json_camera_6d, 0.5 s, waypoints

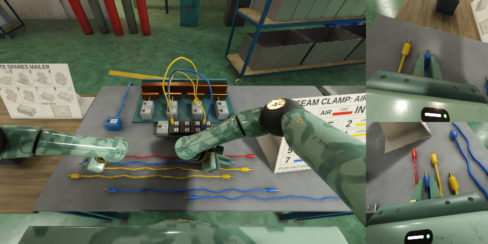R 181 165 582, 82 36 45, -1 79 -61, 14. L -401 167 580, -82 35 45, 1 -79 62, 14. Base. Head 0 52. Camera 573, 0 -62 -78
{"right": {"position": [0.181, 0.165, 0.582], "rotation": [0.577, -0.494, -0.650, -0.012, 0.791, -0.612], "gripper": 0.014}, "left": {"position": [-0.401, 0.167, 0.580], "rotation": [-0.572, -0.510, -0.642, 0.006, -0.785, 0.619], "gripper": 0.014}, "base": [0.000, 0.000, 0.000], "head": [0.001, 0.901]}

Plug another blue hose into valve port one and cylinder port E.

{"right": {"position": [0.178, 0.146, 0.560], "rotation": [0.580, -0.491, -0.650, -0.012, 0.793, -0.609], "gripper": 0.000}, "left": {"position": [-0.397, 0.146, 0.558], "rotation": [-0.579, -0.507, -0.639, 0.008, -0.787, 0.617], "gripper": 0.000}, "base": [0.000, 0.000, 0.000], "head": [0.000, 0.900]}
